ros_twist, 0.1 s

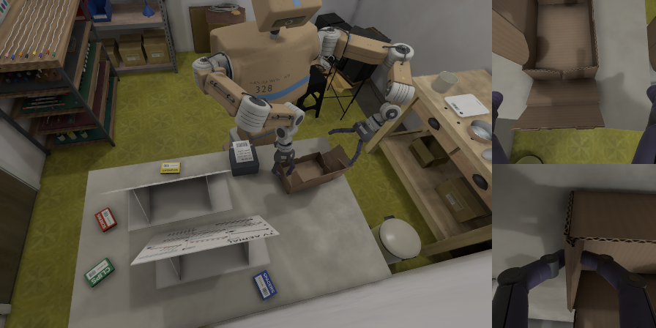R 393 -88 38, 36 -8 -93, 13 99 -3, 8, tips 0 -12 144, 0 12 144. L 412 175 127, -7 -61 -79, -99 12 0, 126, tips 0 86 139, 0 -86 139. Base. Camera 757 -509 973, -44 27 -85, 44 90 6

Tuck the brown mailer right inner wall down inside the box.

right_twist: {linear: {x: 0.000, y: 0.000, z: 0.000}, angular: {x: 0.00, y: 0.00, z: 0.00}}
right_gripper: {position: 0.000}
right_thumb: {thumb_x: 0.000, thumb_y: 0.000, thumb_z: 0.000}
right_index: {index_x: 0.000, index_y: 0.000, index_z: 0.000}
left_twist: {linear: {x: 0.000, y: 0.000, z: 0.000}, angular: {x: 0.00, y: 0.00, z: 0.00}}
left_gripper: {position: 0.126}
left_thumb: {thumb_x: 0.000, thumb_y: 0.000, thumb_z: 0.000}
left_index: {index_x: 0.000, index_y: 0.000, index_z: 0.000}
cmd_vel: {linear: {x: 0.000, y: 0.000}, angular: {z: 0.00}}
